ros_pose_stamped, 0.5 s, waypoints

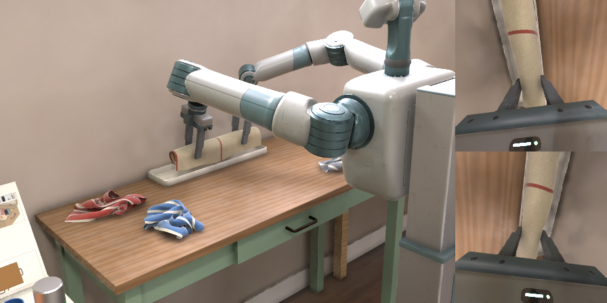R 795 -93 954, 25 0 -97, 97 -1 25, 50. L 797 127 954, 25 0 -97, -97 1 -25, 50. Base. Camera -718 1181 1622, 73 -59 -34, -64 -77 -4
right_pose: {position: {x: 0.7947, y: -0.0933, z: 0.9535}, orientation: {x: 0.704, y: 0.699, z: 0.088, w: 0.088}}
right_gripper: {position: 0.0498}
left_pose: {position: {x: 0.7968, y: 0.1265, z: 0.9541}, orientation: {x: -0.698, y: 0.705, z: -0.091, w: 0.089}}
left_gripper: {position: 0.0503}
base: {forward: 0.0000, left: 0.0000, turn_left: 0.000}

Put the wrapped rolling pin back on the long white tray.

right_pose: {position: {x: 0.8437, y: -0.0912, z: 0.9202}, orientation: {x: 0.703, y: 0.699, z: 0.092, w: 0.092}}
right_gripper: {position: 0.0462}
left_pose: {position: {x: 0.8456, y: 0.1291, z: 0.9202}, orientation: {x: -0.698, y: 0.704, z: -0.094, w: 0.093}}
left_gripper: {position: 0.0469}
